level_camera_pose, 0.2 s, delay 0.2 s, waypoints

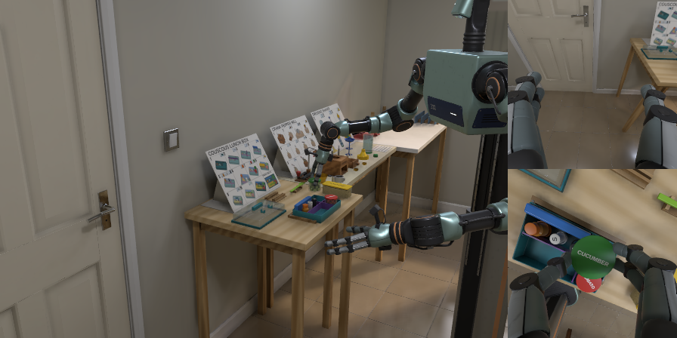R 268 679 1985, -24 97 5, 7 -3 100, 49, tips 0 -34 145, 12 33 146, -12 32 146. L 239 579 1184, -81 32 49, 52 4 85, 126, tips 0 75 145, 12 -74 147, -12 -74 147. Base. Camera 1661, 0 30 95, 100 1 0
R567670746476597505507497600049t500500500i500500500m500500500 L560645546419532549552504585126t500500500i500500500m500500500 B500500500

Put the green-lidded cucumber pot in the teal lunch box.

R572674752475597504505497600034t500516496i500486497m500487497 L559645546419532549552504585126
